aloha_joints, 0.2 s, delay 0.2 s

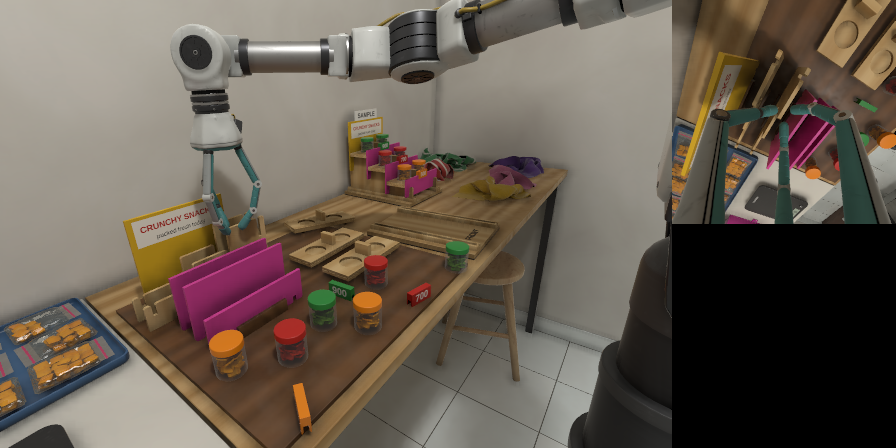R joints 78 4 -75 51 -109 92 45, 634 77 138, 1 0 -100, -100 0 -1, 23, tips 0 -18 199, 15 9 199, -15 9 199. Torso joints 413. Base. Camera 73 414 370, 62 -70 -36, -76 -65 -6
[1.360, 0.072, -1.310, 0.898, -1.907, 1.611, 0.787, 0.13, 0.000, -0.018, 0.199, 0.015, 0.009, 0.199, -0.015, 0.009, 0.199, 0.413, 0.000, 0.000, 0.000]

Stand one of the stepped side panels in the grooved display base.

[1.346, 0.069, -1.316, 0.886, -1.914, 1.591, 0.781, 0.01, 0.000, -0.008, 0.197, 0.003, 0.002, 0.196, -0.003, 0.002, 0.196, 0.413, 0.000, 0.000, 0.000]
